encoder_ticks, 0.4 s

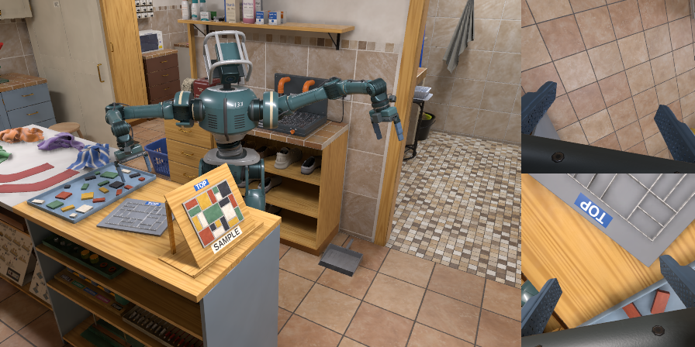R joints 86 82 -83 109 -80 87 -9, 397 -371 995, 4 19 -98, 60 -79 -13, 110. L joints -23 116 25 57 94 -88 -82, 417 693 1183, 13 34 -93, 85 45 28, 110. Torso joints 405. Base. Camera 1945 214 1756, -90 -2 -44, -3 100 0
3031,2976,1108,3293,1134,3034,1949,110,1784,3368,2333,2692,3123,1046,1118,110,405,0,0,2048

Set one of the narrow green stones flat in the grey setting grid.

2954,3172,1086,3253,1089,2978,2187,110,1784,3368,2333,2693,3123,1046,1119,110,405,0,0,2048
